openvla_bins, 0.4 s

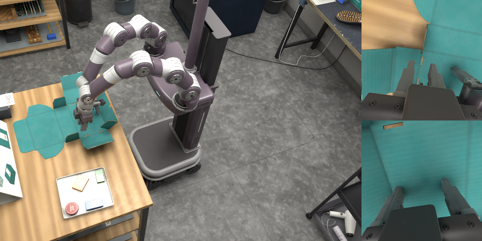R -471 -29 1905, -9 64 76, -88 30 -36, 75. L -467 24 1752, -29 61 74, -43 -77 47, 28. Base. Camera 2400, 13 -57 -81

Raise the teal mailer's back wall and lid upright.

128 128 128 128 128 128 206 79 157 130 129 132 127 77 128 128 128
